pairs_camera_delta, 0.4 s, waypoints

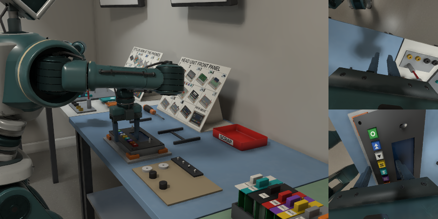R -141 102 1322, 1 96 27, 89 -13 44, 69. L -383 -75 1641, 0 96 27, -47 -24 85, 23. Base. Camera 507, 0 -96 -27

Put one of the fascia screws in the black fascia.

R: position x=+1 y=-10 z=-3 rotation rx=+0.0 ry=+0.0 rz=-0.2 | L: position x=+0 y=+0 z=+0 | base forward=+0 left=+0 turn_left=+0.0
